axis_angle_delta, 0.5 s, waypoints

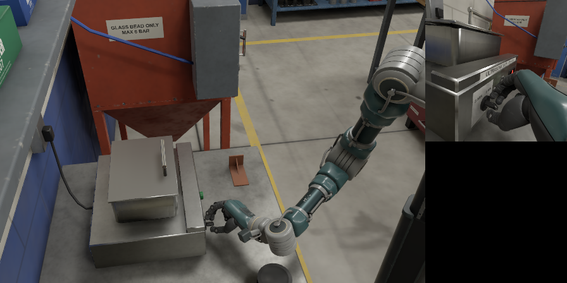R 322 -488 52, 26 -65 -71, -52 -72 46, 17, tips 15 32 124, 23 66 125, 6 63 125, -10 40 66, -21 39 60. Camera 935 -20 959, -62 -47 -62, -60 80 -1

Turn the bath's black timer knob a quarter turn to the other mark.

position: 0.0 -0.1 -0.1; rotation: 0.77 -0.62 0.12 4.2; gripper: 0.0; thumb: 0.0 0.8 -0.2; index: 0.0 -0.1 0.0; middle: 0.0 -0.5 -0.1; little: 0.0 -0.1 0.0
